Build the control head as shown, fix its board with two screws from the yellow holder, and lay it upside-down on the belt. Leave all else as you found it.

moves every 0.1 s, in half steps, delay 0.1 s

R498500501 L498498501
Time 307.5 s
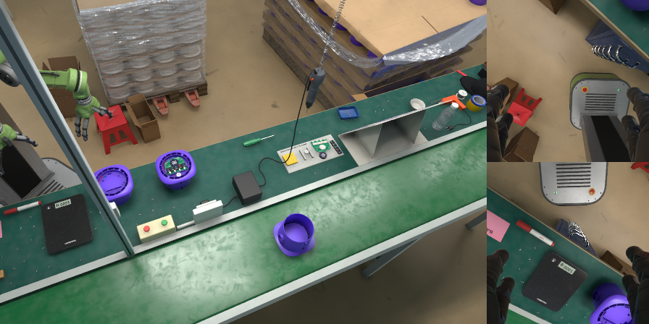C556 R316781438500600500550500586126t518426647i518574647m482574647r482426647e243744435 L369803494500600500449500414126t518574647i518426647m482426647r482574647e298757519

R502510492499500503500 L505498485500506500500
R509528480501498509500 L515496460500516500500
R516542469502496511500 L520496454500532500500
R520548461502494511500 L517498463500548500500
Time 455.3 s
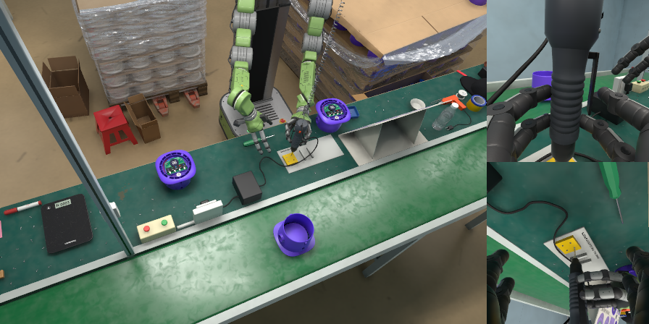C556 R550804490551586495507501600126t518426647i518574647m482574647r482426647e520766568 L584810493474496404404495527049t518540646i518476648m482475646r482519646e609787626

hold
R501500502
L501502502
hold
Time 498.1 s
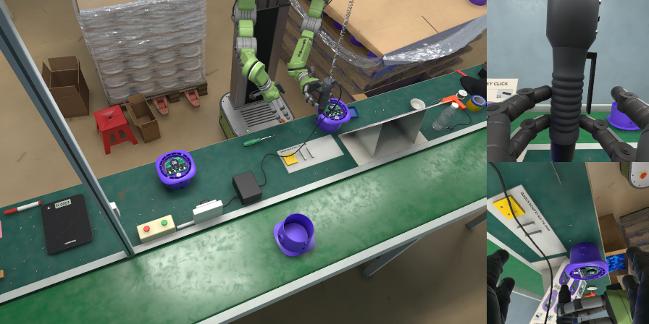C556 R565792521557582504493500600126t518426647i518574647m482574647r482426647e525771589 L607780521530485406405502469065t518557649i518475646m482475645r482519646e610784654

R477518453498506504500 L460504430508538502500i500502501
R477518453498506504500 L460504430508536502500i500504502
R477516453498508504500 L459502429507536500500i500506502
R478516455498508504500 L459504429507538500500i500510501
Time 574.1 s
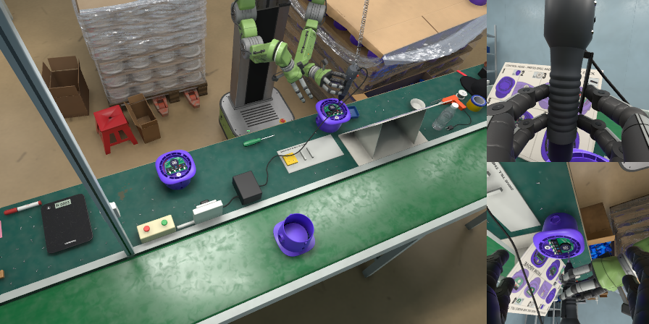C556 R590782546559580508484501599126t518426647i518574647m482574647r482426647e533777599 L639788554570484430429495430036t519525651i518473649m482472646r482516646e614774669

hold
hold
hold
hold
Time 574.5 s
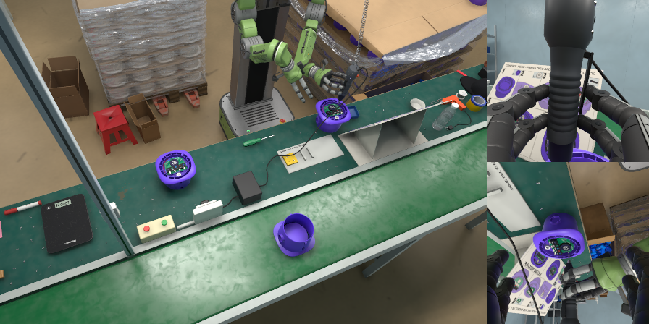C556 R590782546559580508484501599126t518426647i518574647m482574647r482426647e533777599 L639788554570484430429495430036t519525651i518473649m482472646r482516646e614774669

hold
hold
hold
hold
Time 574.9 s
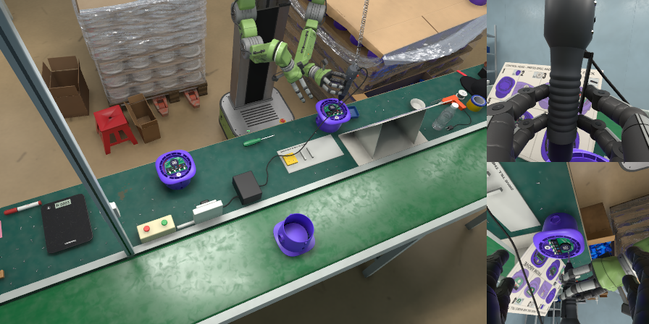C556 R590782546559580508484501599126t518426647i518574647m482574647r482426647e533777599 L639788554570484430429495430036t519525651i518473649m482472646r482516646e614774669

hold
L502502503
hold
hold
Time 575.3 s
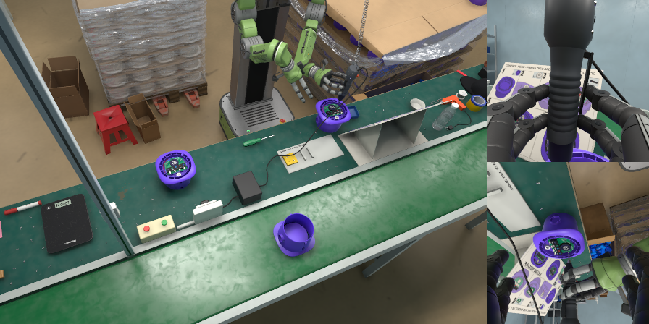C556 R590782546559580508484501599126t518426647i518574647m482574647r482426647e533777599 L639789554570484430429495430036t519525651i518473649m482472646r482516646e614774669

hold
hold
hold
hold
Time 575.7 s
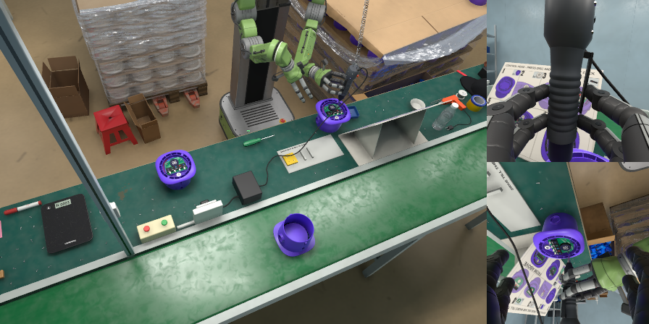C556 R590782546559580508484501599126t518426647i518574647m482574647r482426647e533777599 L639789554570484430429495430036t519525651i518473649m482472646r482516646e614774669

hold
hold
hold
hold
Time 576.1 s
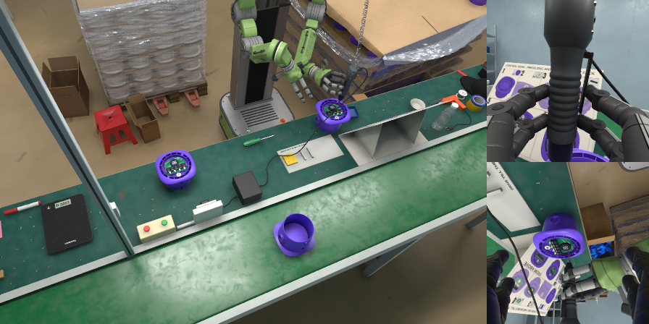C556 R590782546559580508484501599126t518426647i518574647m482574647r482426647e533777599 L639789554570484430429495430036t519525651i518473649m482472646r482516646e614774669

hold
hold
hold
hold
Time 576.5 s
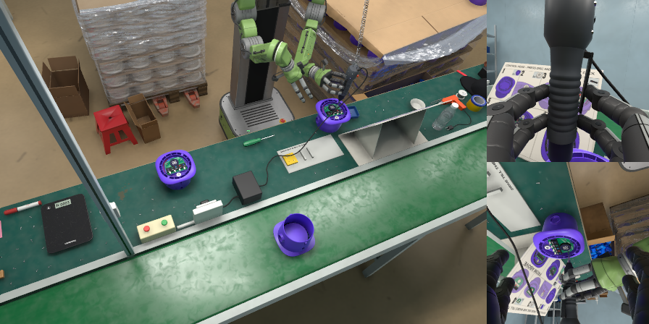C556 R590782546559580508484501599126t518426647i518574647m482574647r482426647e533777599 L639789554570484430429495430036t519525651i518473649m482472646r482516646e614774669

hold
hold
hold
hold
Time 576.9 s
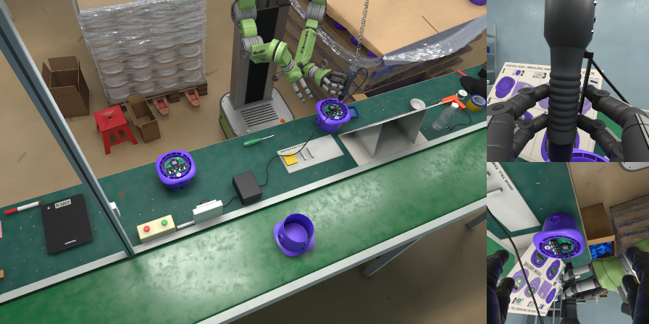C556 R590782546559580508484501599126t518426647i518574647m482574647r482426647e533777599 L639789554570484430429495430036t519525651i518473649m482472646r482516646e614774669

hold
hold
hold
hold
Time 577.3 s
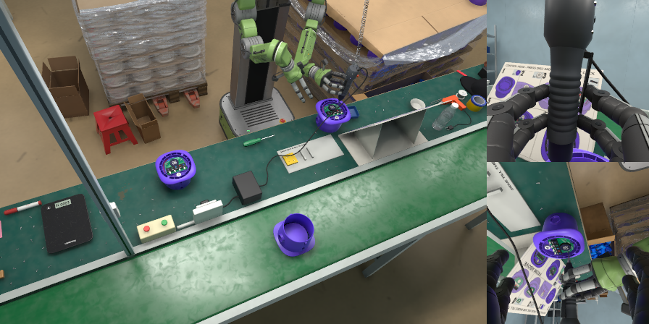C556 R590782546559580508484501599126t518426647i518574647m482574647r482426647e533777599 L639789554570484430429495430036t519525651i518473649m482472646r482516646e614774669

hold
hold
hold
hold
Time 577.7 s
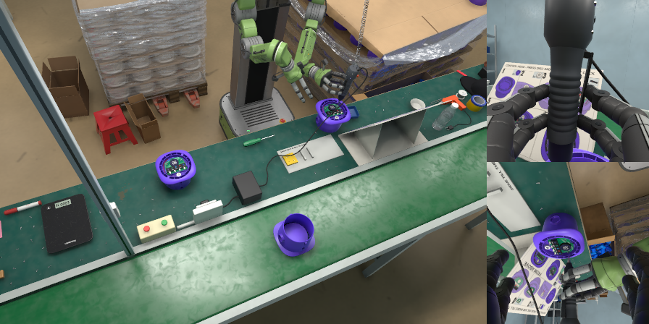C556 R590782546559580508484501599126t518426647i518574647m482574647r482426647e533777599 L639789554570484430429495430036t519525651i518473649m482472646r482516646e614774669

hold
hold
hold
hold
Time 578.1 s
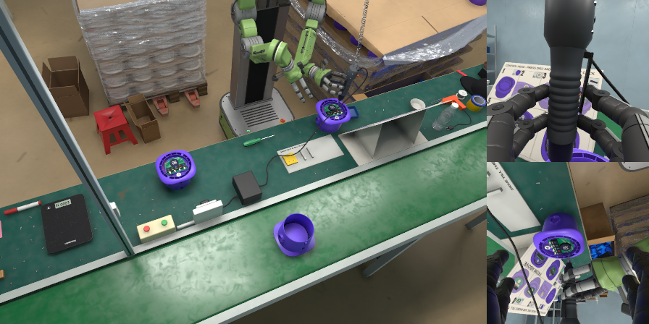C556 R590782546559580508484501599126t518426647i518574647m482574647r482426647e533777599 L639789554570484430429495430036t519525651i518473649m482472646r482516646e614774669

hold
hold
hold
hold
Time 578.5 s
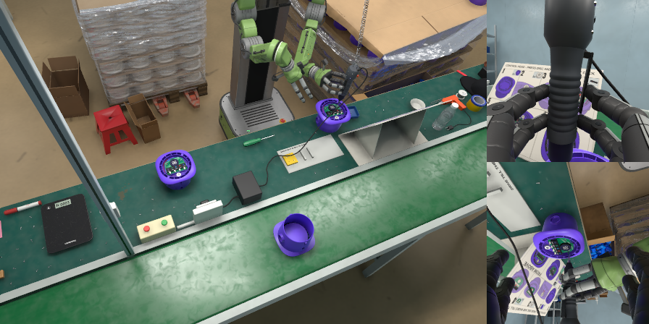C556 R590782546559580508484501599126t518426647i518574647m482574647r482426647e533777599 L639789554570484430429495430036t519525651i518473649m482472646r482516646e614774669

hold
hold
hold
L502500503
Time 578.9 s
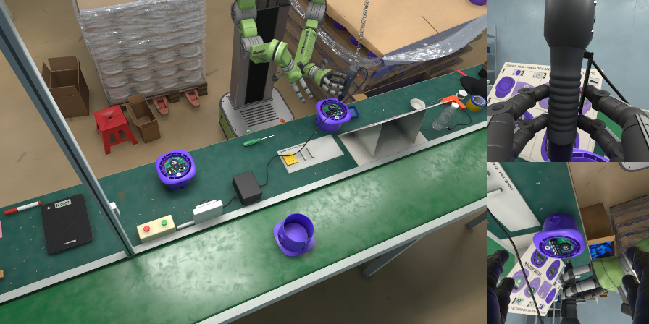C556 R590782546559580508484501599126t518426647i518574647m482574647r482426647e533777599 L639789554570484430429495430036t519525651i518473649m482472646r482516646e614774669

R501496502 L502498503
L502496503
R500496504
hold
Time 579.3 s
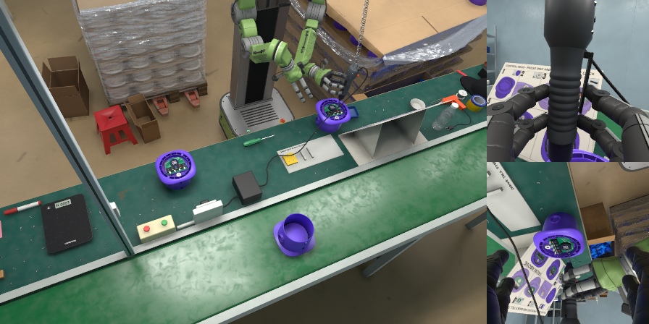C556 R590781546559580508484501599126t518426647i518574647m482574647r482426647e533777599 L639788554570484430429495430036t519525651i518473649m482472646r482516646e614774669

hold
hold
hold
hold
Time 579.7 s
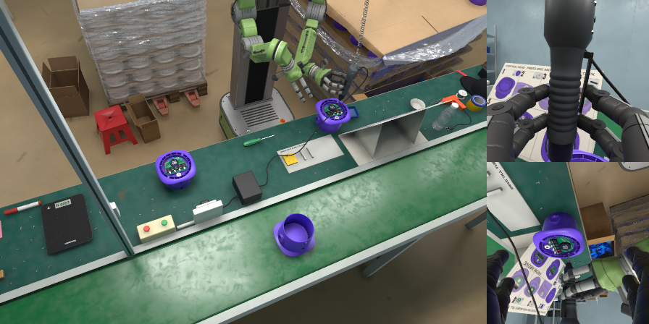C556 R590781547559580508484501599126t518426647i518574647m482574647r482426647e533776599 L639788554570484430429495430036t519525651i518473649m482472646r482516646e614774669

hold
Lt500508499i500490500
Lt500525498i500484500
Lt500525498
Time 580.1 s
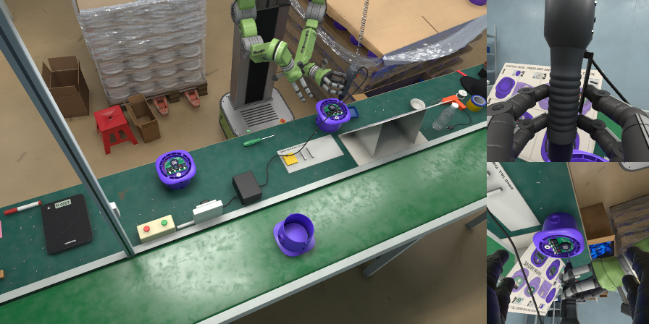C556 R590781547559580508484501599126t518426647i518574647m482574647r482426647e533776599 L639788554570484430429495430042t519528650i518471649m482472646r482516646e614774669

Lt500527496i500492499
Li500503500
Lt500505499i500506500
Lt500497500i500506500
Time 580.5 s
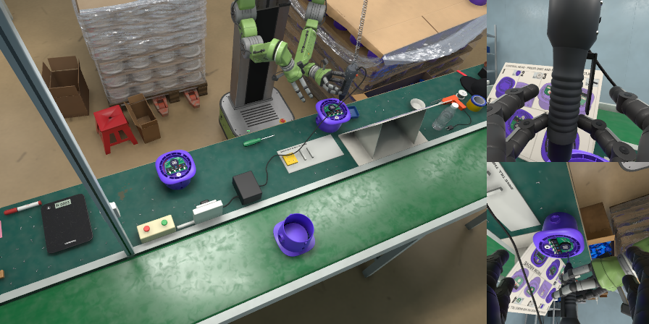C556 R590781547559580508484501599126t518426647i518574647m482574647r482426647e533776599 L639788554570484430429495430082t519557647i518460649m482473646r482517646e614774669

hold
hold
hold
hold
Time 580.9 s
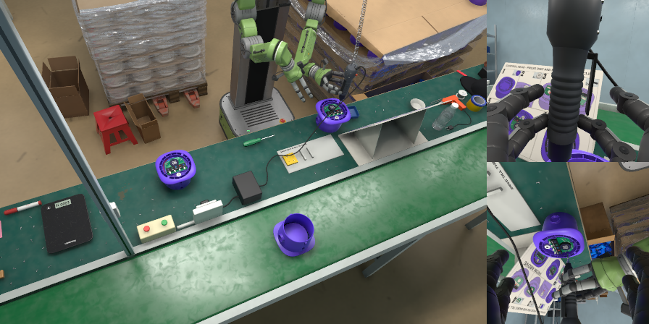C556 R590781547559580508484501599126t518426647i518574647m482574647r482426647e533776599 L639788554570484430429495430073t519554647i518465649m482473646r482517646e614774669

hold
hold
hold
hold
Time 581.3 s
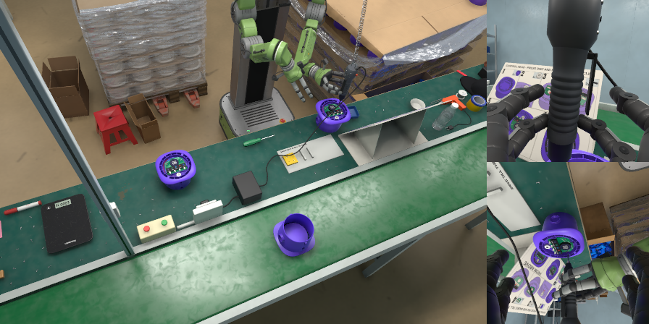C556 R590781547559580508484501599126t518426647i518574647m482574647r482426647e533776599 L639788554570484430429495430073t519554647i518465649m482473646r482517646e614774669

hold
Lt500499501i500509497
Li500510497
Li500509498
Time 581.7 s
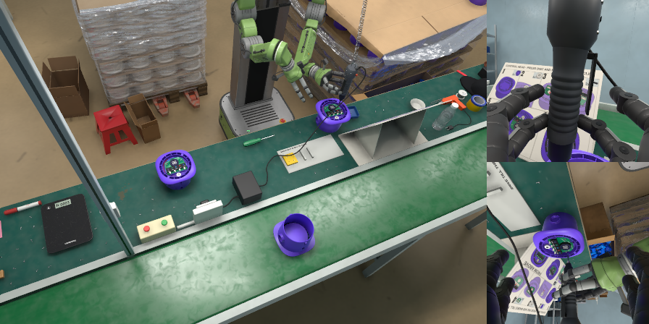C556 R590781547559580508484501599126t518426647i518574647m482574647r482426647e533776599 L639788554570484430429495430069t519554648i518469648m482473646r482517646e614774669

hold
Li500504500
Li500506499
Li500508499
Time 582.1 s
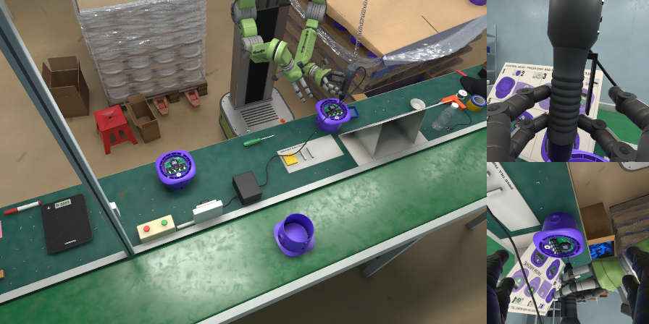C556 R590781547559580508484501599126t518426647i518574647m482574647r482426647e533776599 L639788554570484430429495430064t519553648i518474647m482473646r482517646e614774669

hold
hold
Li500505499
Li500507498
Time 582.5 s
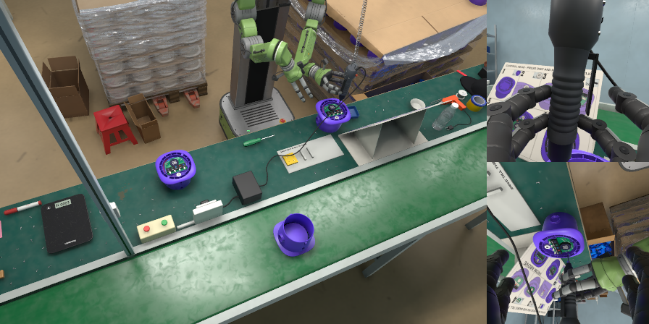C556 R590781547559580508484501599126t518426647i518574647m482574647r482426647e533776599 L639788554570484430429495430063t519553648i518475647m482473646r482517646e614774669

Li500509497
Li500511496
Li500513496
Li500514496
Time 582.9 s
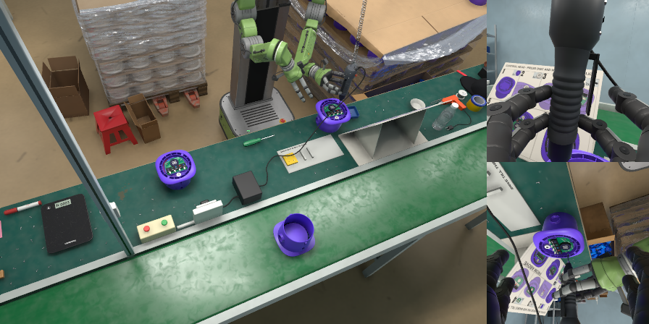C556 R590781547559580508484501599126t518426647i518574647m482574647r482426647e533776599 L639788554570484430429495430062t519553648i518476646m482474646r482518646e614774669

hold
hold
hold
L503502505
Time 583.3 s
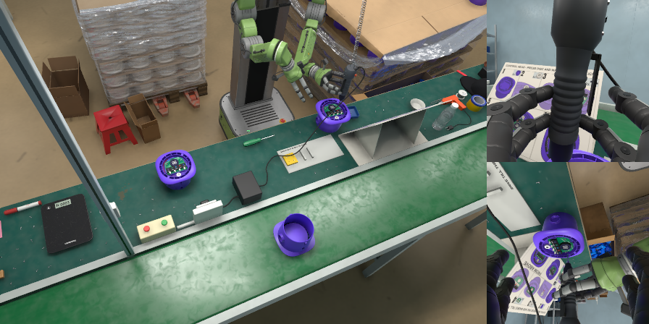C556 R590781547559580508484501599126t518426647i518574647m482574647r482426647e533776599 L639788554570484430429495430060t519553648i518477646m482475646r482519646e614774669

L506504506
L508504505
L508504505
L509506506
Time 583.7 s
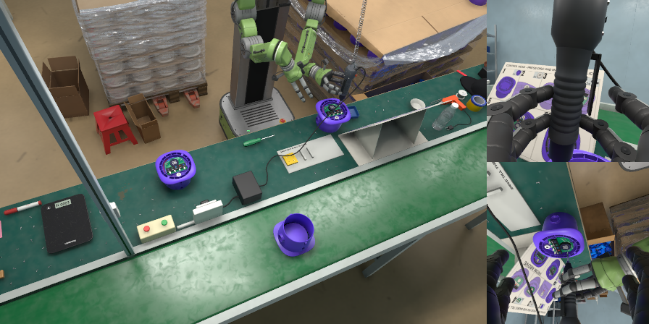C556 R590781547559580508484501599126t518426647i518574647m482574647r482426647e533776599 L640788555570484430429495430060t519553648i518477646m482475646r482519646e614774670

L509506506e501494502
hold
hold
hold
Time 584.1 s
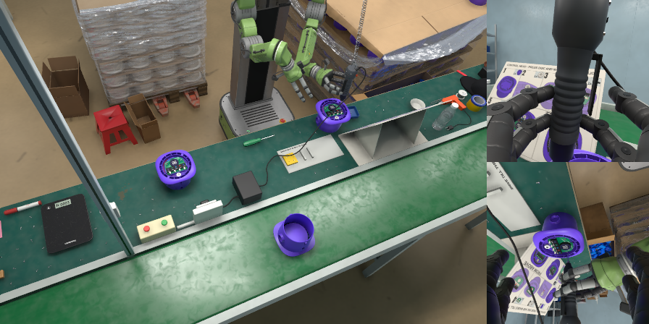C556 R590781547559580508485501599126t518426647i518574647m482574647r482426647e533776600 L641789555570484430429495430059t519553648i518478646m482475645r482519646e614773670

hold
L502498503
L503498505
L505496504
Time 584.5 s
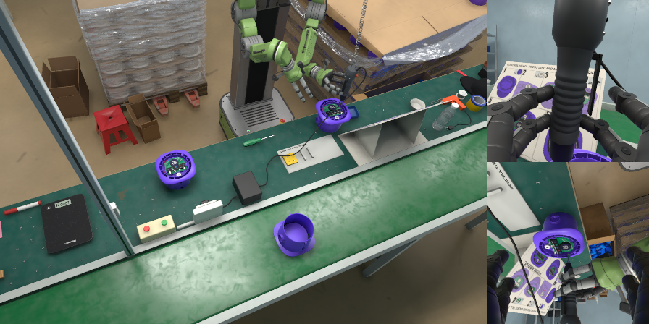C556 R590781547559580508484501599126t518426647i518574647m482574647r482426647e533776600 L641789555570484430429495430059t519553648i518478646m482475645r482519646e614773670

hold
L502494503
L502492503
L501492502
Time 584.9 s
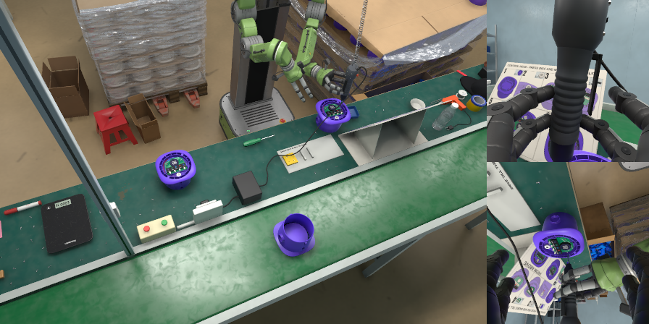C556 R590781547559580508484501599126t518426647i518574647m482574647r482426647e533776600 L642788555570484430429495430059t519553648i518478646m482475645r482519646e614773670

L502494503
hold
hold
hold
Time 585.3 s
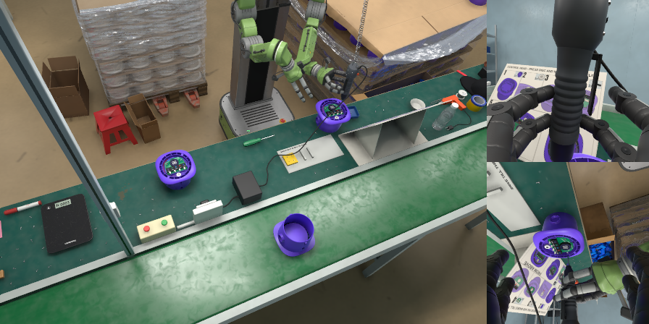C556 R590781547559580508484501599126t518426647i518574647m482574647r482426647e533776600 L642787555570484430429495430059t519553648i518478646m482475645r482519646e614772671

R484498486478496507500 L499482503
R463496469456492514500 L499466503
R450494459441488519500 L496456500497504502500
R443494451435486525500 L489458498497506502500
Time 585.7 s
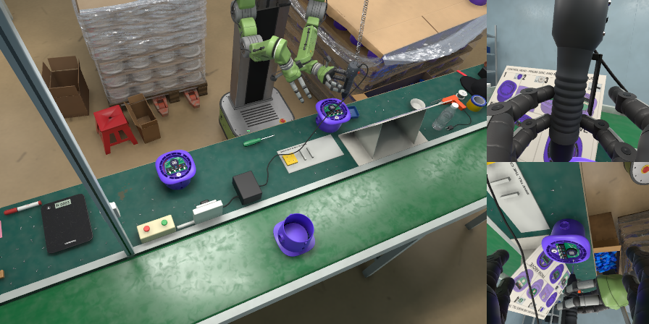C556 R586781543555584497481516597126t518426647i518574647m482574647r482426647e532776601 L642783555570484430429495430059t519553648i518478646m482475645r482519646e614771671

R438494447434484530500e495506515 L477466491498510501500e503504508
R435494442434484535500 L469482484498516501500
R433496440436484541500 L464492480498520501500
R432494439439484546500 L461494480498520501500
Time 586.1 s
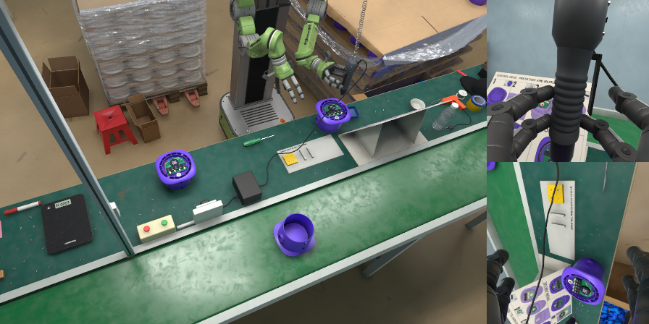C556 R572780530539584462462552577126t518426647i518574647m482574647r482426647e530780607 L637777553564484425423495436059t519553648i518478646m482475645r482519646e615771673

R431494437444484550500 L459496481498520504500
R429496434447486555500 L459496481498522504500
R429496434451486557500 L459496481498522501500
R429496434455486560500 L459498481498520501500
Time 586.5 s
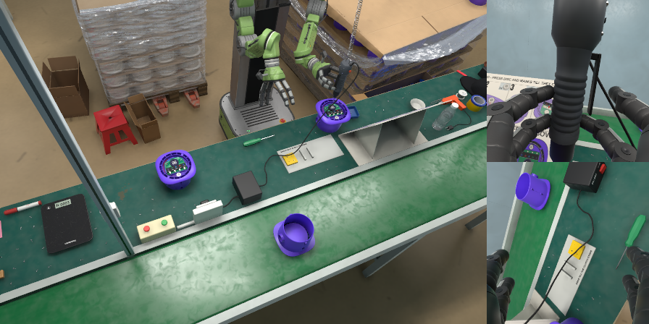C556 R554778513513570430429556543126t518426647i518574647m482574647r482426647e528785613 L626776547551485415414494450060t519553648i518478646m482475645r482519646e615771673

R426496433460488564500 L459498481498520501500
R426498433462488567500 L459498481498522501500
R426496433465488568500 L459498481498522501500
R426496433469490570500 L459498481498520501500
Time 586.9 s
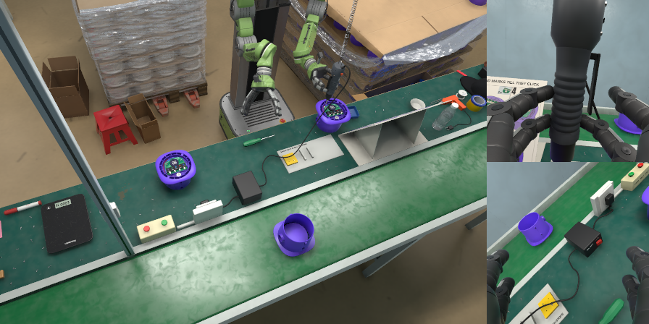C556 R539777499495552415408530524126t518426647i518574647m482574647r482426647e526788614 L618775543539484409408494461060t519553648i518478646m482476645r482520646e615772673

R426498433474492571500 L458496479498520501500
R425498431477492572500 L458496479500522500500
R424498430478492573500 L460498478500522500500
R427498435480492572500 L461498480499522503500
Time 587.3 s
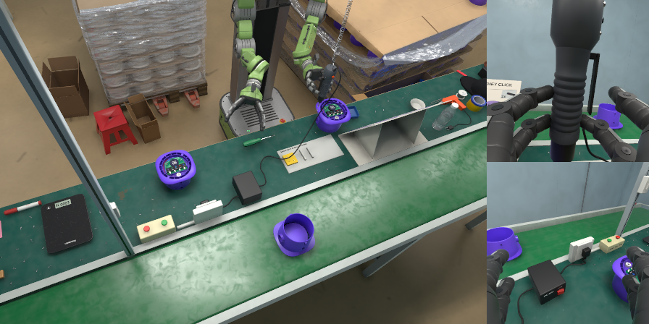C556 R521776482479525405404475515126t518426647i518574647m482574647r482426647e524790611 L608775537524484404403494477060t519553648i518477647m482476645r482520646e614773670

R444504450482490573500 L459498481498520501500
R469512470485488573500 L459496481500520500500
R502522499486482571500 L466498484500518500500
R529530524486476568500 L475496490498514501500
